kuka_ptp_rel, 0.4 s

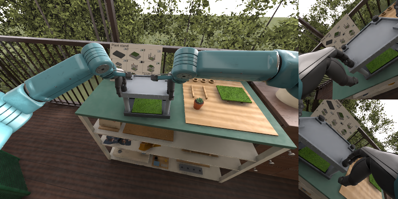R joints 105 29 -98 104 58 -81 87, 542 -99 220, 2 0 -100, 99 -13 2, 56, tips 15 11 124, 24 83 125, 7 83 125. L joints 80 32 -65 102 46 -89 58, 563 131 221, 1 -1 -100, -100 3 -1, 56, tips 15 -12 125, 24 -82 126, 7 -82 125. Torso joints 337. Base. Head 0 44. Camera 139 0 558, 72 0 -69, 0 -100 0

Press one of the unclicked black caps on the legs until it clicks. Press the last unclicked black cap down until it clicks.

R: PTP_REL {A1 0.10, A2 -0.15, A3 0.28, A4 -0.41, A5 0.33, A6 -0.14, A7 -0.42}
R: SET_middle({middle_x -0.1, middle_y -1.1, middle_z -1.3})
L: PTP_REL {A1 -1.47, A2 -0.01, A3 -0.64, A4 -0.48, A5 -1.48, A6 1.53, A7 0.06}
L: GRIP(56.5)
L: SET_index({index_x 0.0, index_y 0.4, index_z -1.0})
L: SET_middle({middle_x -1.1, middle_y 0.2, middle_z 0.0})
